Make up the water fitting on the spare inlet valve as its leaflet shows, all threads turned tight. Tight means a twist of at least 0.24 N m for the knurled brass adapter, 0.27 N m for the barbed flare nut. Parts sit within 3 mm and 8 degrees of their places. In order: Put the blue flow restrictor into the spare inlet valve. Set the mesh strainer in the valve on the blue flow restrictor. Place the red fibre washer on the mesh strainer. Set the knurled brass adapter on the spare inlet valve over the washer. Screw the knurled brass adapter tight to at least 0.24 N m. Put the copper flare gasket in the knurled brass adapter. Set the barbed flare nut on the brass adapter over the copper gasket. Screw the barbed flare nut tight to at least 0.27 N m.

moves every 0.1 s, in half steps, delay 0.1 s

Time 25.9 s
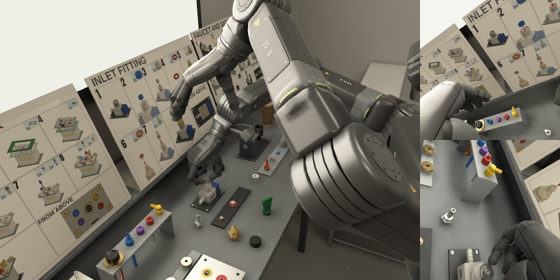C532 R489647435500600500410500456010t518528607i518563609m506544567r490541560l478540554e568594499 L496574398500600500597500477096t515512623i521394624m504394625r487393622l472396602e537561323

Rt499500499m500500505r500499505l500500502
Rr500500502
Rm500500502r500500502l500500502
Rm500500501
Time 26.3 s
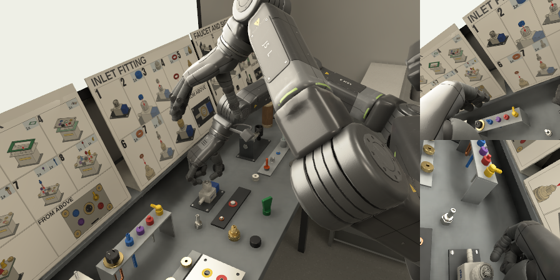C532 R489647435500600500410500456012t517528606i517566608m506544573r490540566l478540557e568594499 L496574398500600500597500477096t515512623i521394624m504394625r487393622l472396602e537561323

Rl500500502
Rl501499502
R501496499t500497500i500503500l501499502
R506486497t500495500i500505499
R513476493
R533480482i499502500
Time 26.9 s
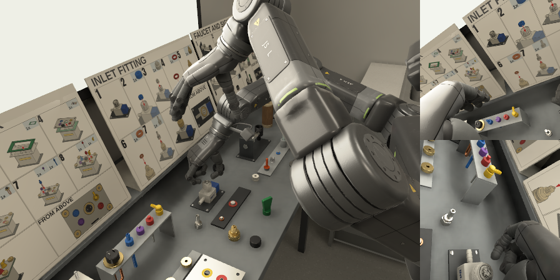C532 R489645435500600500410500456018t517523606i517570607m506544574r490540566l479539560e569593499 L496574398500600500597500477096t515512623i521394624m504394625r487393622l472396602e537561323

R552494473
R567512466
R570524464e513492507
R562538469
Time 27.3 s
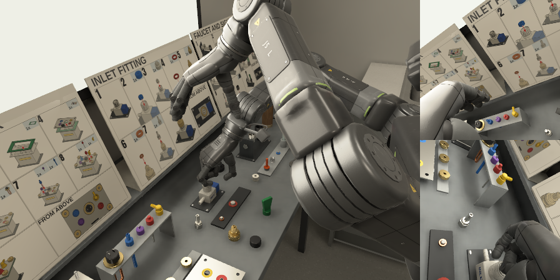C532 R501646429500600500410500456019t517523606i517571608m506544574r490540566l479539560e572592502 L496574398500600500597500477096t515512623i521394624m504394625r487393622l472396602e536561323

R544546477
R523542486
R509534495
R503518497
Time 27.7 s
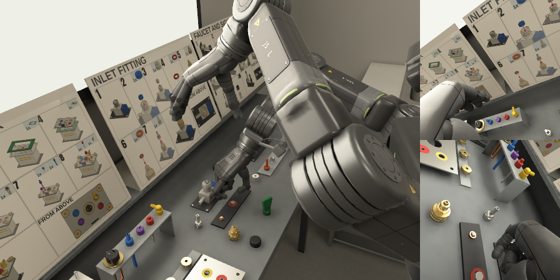C532 R507655426500600500410500456019t517523606i517571608m506544574r490540566l479539560e572594502 L496574398500600500597500477096t515512623i521394624m504394625r487393622l472396602e536561323

hold
hold
hold
R501510501
R503522503
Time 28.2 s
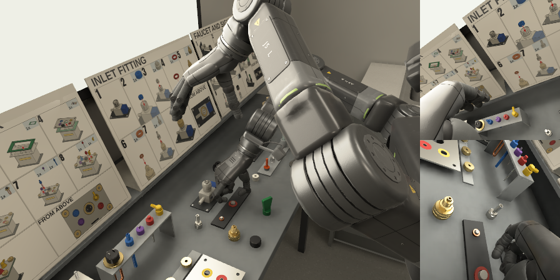C532 R507656426500600500410500456019t517523606i517571608m506544574r490540566l479539560e571595502 L496574398500600500597500477096t515512623i521394624m504394625r487393622l472396602e537561323

R503526503
R503522500
R501512499
hold
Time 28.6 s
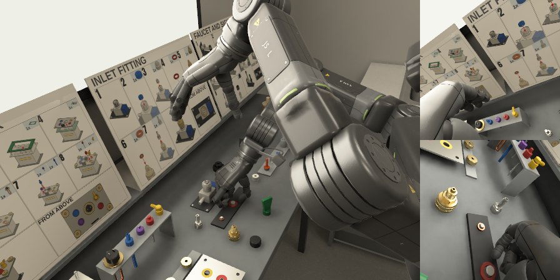C532 R507661426500600500410500456019t517523606i517571608m506544574r490540566l479539560e571598503 L496574398500600500597500477096t515512623i521394624m504394625r487393622l472396602e536561323

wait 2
Rt500505500i500495500
hold
Ri500495500
Rt500502500i500495500
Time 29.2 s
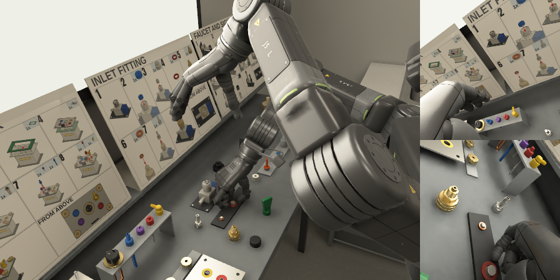C532 R507661426500600500410500456013t517527606i517567608m506544574r490540566l479539560e571598503 L496574398500600500597500477096t515512623i521394624m504394625r487393622l472396602e537561323

Ri500495500
Rt501502500i501495500
Rt500499500i500499500
Rt500502499i500497498m500500499r500500498l500500499
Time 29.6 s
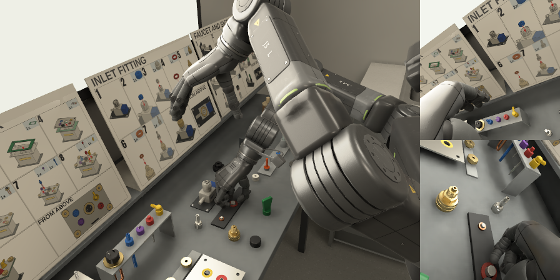C532 R507661426500600500410500456010t517528607i518563609m506544574r490540566l479539560e571598503 L496574398500600500597500477096t515512623i521394624m504394625r487393622l472396602e537561323

Rm500500497r500500497l500500497
Rt500503499i501496498r500500497
R503496500m500500497r500500497l501500497
R501490499m500500497r500500497
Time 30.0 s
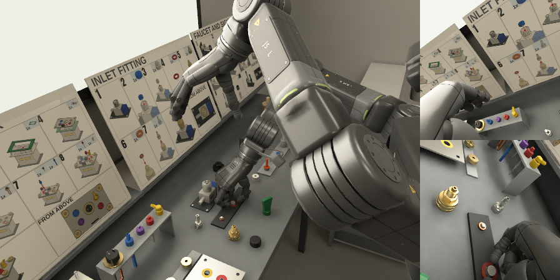C532 R507661426500600500410500456010t517529607i518563608m507544571r490540563l479539557e571597503 L496574398500600500597500477096t515512623i521394624m504394625r487393622l472396602e536561323

R501484499m500500497l500501498
R501480499
R501476499m500500498r500501498l500501499
R500468500
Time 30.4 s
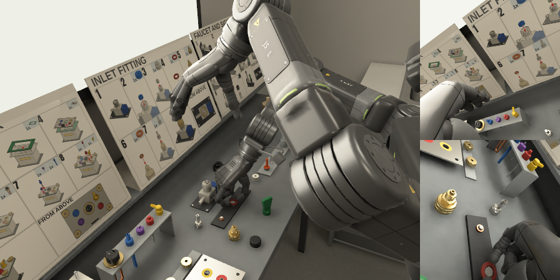C532 R507658426500600500410500456010t517529607i518563608m507544568r490540561l479540554e571596503 L496574398500600500597500477096t515512623i521394624m504394625r487393622l472396602e537561323

R496454501
R489440505
R470438515e503470492
R447446525e495482489
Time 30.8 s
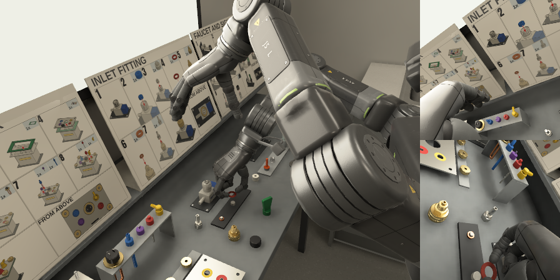C532 R505649427500600500410500456010t517529607i518563608m507544567r491541559l479541554e572592502 L496574398500600500597500477096t515512623i521394624m504394625r487393622l472396602e537561323

R433462531e488494487
R434480532
R447494525
R468506516
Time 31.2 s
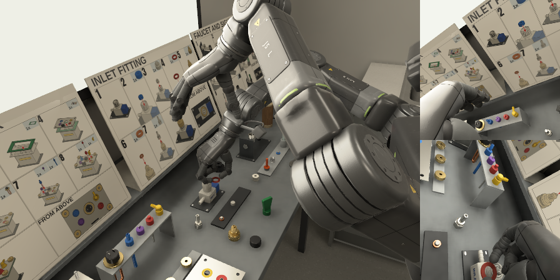C532 R492643433500600500410500456010t517529607i518563608m507544567r491541559l479541554e570592500 L495574398500600500597500477096t515512623i521394624m504394625r487393622l472396602e536561323

R487508507
hold
hold
R501498499
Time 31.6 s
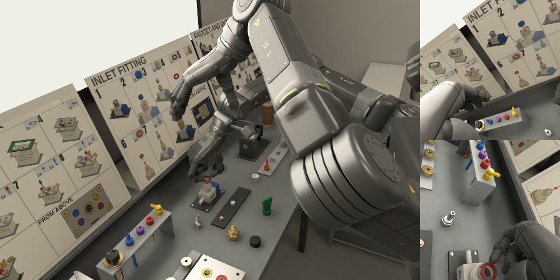C532 R489644435500600500410500456010t517529607i518563608m507544567r491541559l479541554e569593499 L496574398500600500597500477096t515512623i521394624m504394625r487393622l472396602e537561323

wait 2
R500500497
R500502497
R500506497
R501508499
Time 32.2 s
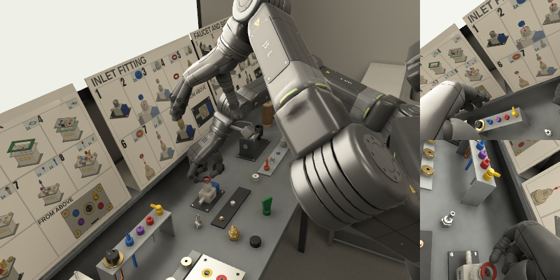C532 R489645435500600500410500456010t517529607i518563608m507544567r491541559l479541554e568593499 L496574398500600500597500477096t515512623i521394624m504394625r487393622l472396602e537561323

R503510497
R504508499
hold
hold
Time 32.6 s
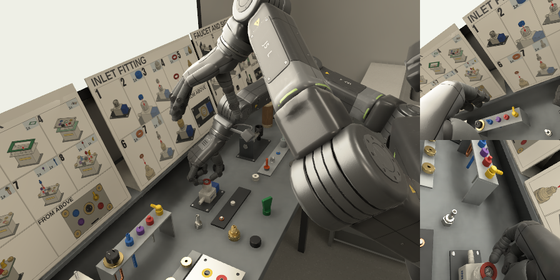C532 R489647435500600500410500456009t517529607i518563608m507544567r491541559l479541554e568594499 L496574398500600500597500477096t515512623i521394624m504394625r487393622l472396602e537561323

hold
Rt500501499i500498499
Rt500499500i500499500
Ri500501500
Rt500498500i500502500
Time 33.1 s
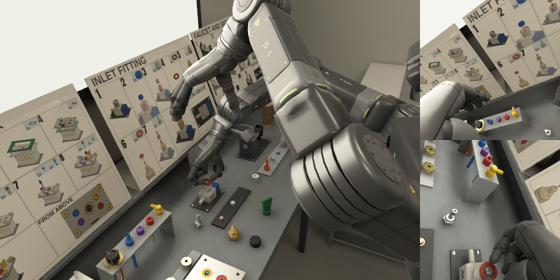C532 R489647435500600500410500456010t517528607i518563608m507544567r491541559l479541554e568594499 L496574398500600500597500477096t515512623i521394624m504394625r487393622l472396602e537561323

R501498499i500504500m500500501r500500501l500500501
Ri500502500m500500504r500500502l500500502
R501490499t500501500m500500506r500498503l500500503
R501478499t500501500r500498503l500500502
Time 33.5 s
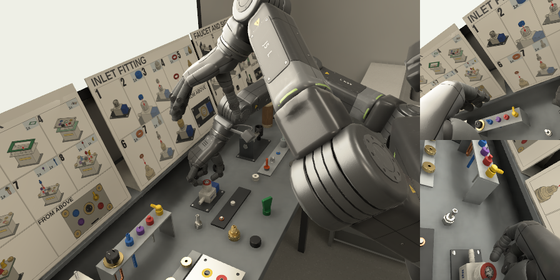C532 R489647435500600500410500456013t517527607i518566608m507544569r491541561l478541555e568594499 L496574398500600500597500477096t515512623i521394624m504394625r487393622l472396602e537561323

R501472499m500500503r500500502l500500502
Rm500500502r500500502
Rr499501503l501499502
hold
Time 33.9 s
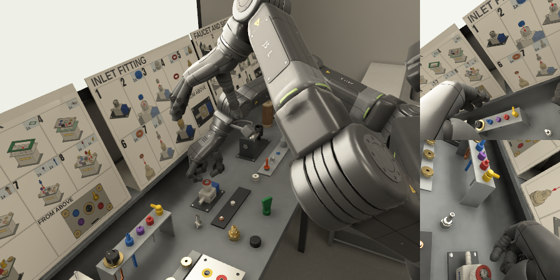C532 R489643435500600500410500456012t517528607i518566608m507544574r491539564l478540558e569593499 L496574398500600500597500477096t515512623i521394624m504394625r487393622l472396602e537561323

Rl500499501
hold
Rt500497504i499504505m499500504
Rt500487514i500516515m499505523
Rt501475517i501530516m498528544
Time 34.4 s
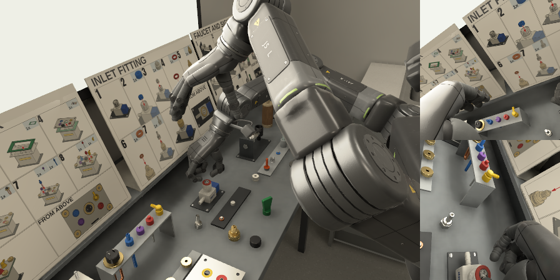C532 R489643435500600500410500456015t517526610i517569612m506543577r490540566l478539559e569593499 L496574398500600500597500477096t515512623i521394624m504394625r487393622l472396602e537561323

Rt500467511i506531509m497551543
Rt499474502i506521500m499551524
Rt497486498m503532505
Ri502503499m503516500
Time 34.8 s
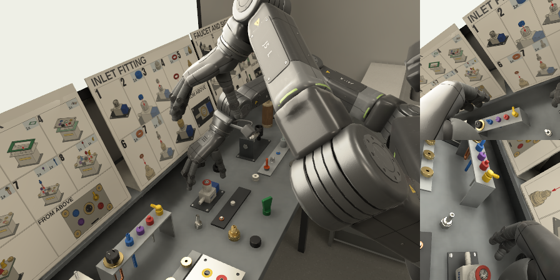C532 R489643435500600500410500456094t517491624i523604625m504595626r490540566l478539559e569593499 L496574398500600500597500477096t515512623i521394624m504394625r487393622l472396602e537561323

Rm502508500
Rt500499500
hold
hold
hold
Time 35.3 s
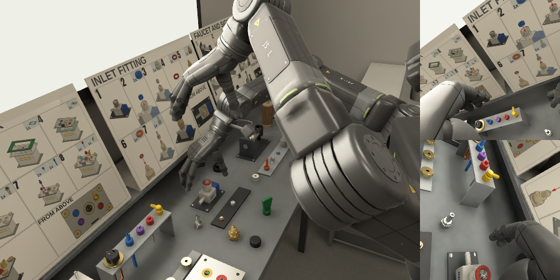C532 R489643435500600500410500456096t515488623i524606624m506606625r490540566l478539559e569593499 L496574398500600500597500477096t515512623i521394624m504394625r487393622l472396602e537561323

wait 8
R507498487500502500500t500509501i500490501m500495500
R513498476500504500500t500515501i500485501m500489500
R521498461500506500500t500515501i500486501m500488500
R525498448500506500500t500512500i500487500m500488500
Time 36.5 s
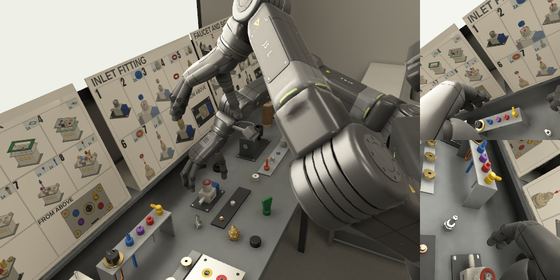C532 R491643431500600500409500458077t515502624i524592625m506596625r490540566l478539559e568591498 L496574398500600500597500477096t515512623i521394624m504394625r487393622l472396602e537561323

R531500437500508500500t500513500i500487500m500488500
R536500427500510500500t500513500i500488500m500488500
R542500419500512500500t500505500i500495500m500488500e477470458
R543498415500512500500t500503500i500496500m500495500
